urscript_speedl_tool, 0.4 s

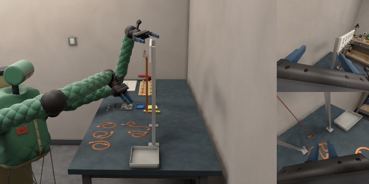R -62 583 1762, 62 67 -41, -55 0 -83, 27. L 74 242 2022, 62 15 -77, -78 19 -59, 110. Camera 790, 0 28 96, 100 2 0

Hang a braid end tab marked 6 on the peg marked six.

speedl(in_tool([-0.156, -0.012, 0.120, -0.34, -0.48, 0.38]), a=5) # right
rq_move(192) # right
speedl(in_tool([0.000, 0.000, 0.000, 0.00, 0.00, 0.00]), a=5) # left
rq_move(0) # left
